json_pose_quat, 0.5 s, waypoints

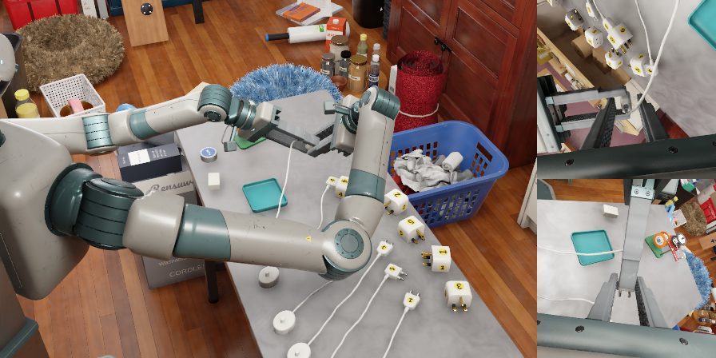R 641 -392 159, 20 64 -74, 88 21 42, 31. L 637 -377 159, 43 -74 -52, 20 64 -74, 37. Camera -546 -887 1151, 67 35 -65, 45 -89 -2
{"right": {"position": [0.641, -0.392, 0.159], "rotation": [0.106, -0.525, -0.772, -0.341], "gripper": 0.031}, "left": {"position": [0.637, -0.377, 0.159], "rotation": [0.242, -0.005, 0.872, -0.425], "gripper": 0.037}}

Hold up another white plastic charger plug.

{"right": {"rotation": [0.106, -0.525, -0.772, -0.342], "gripper": 0.019}, "left": {"position": [0.639, -0.382, 0.156], "rotation": [0.242, -0.006, 0.872, -0.426], "gripper": 0.000}}
